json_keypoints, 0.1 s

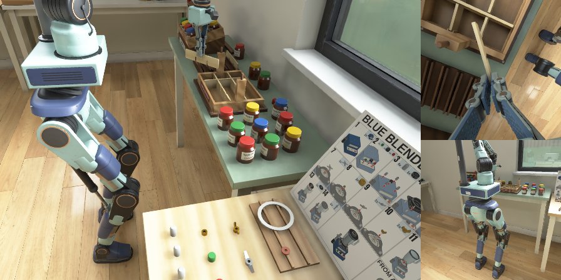R 474 176 930, 0 1 -100, -75 -66 0, 4. Base. Camera 263 -1040 1395, 18 78 -60, 98 -19 4
{"arm": {"points": [474.7, 175.3, 1049.7, 483.1, 184.1, 929.8, 465.5, 168.4, 929.7]}, "base": [0.0, 0.0, 0.000]}

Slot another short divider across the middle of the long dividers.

{"arm": {"points": [486.9, 129.8, 1050.7, 491.7, 139.0, 930.8, 480.8, 122.2, 930.7]}, "base": [-0.1, -0.1, 0.000]}
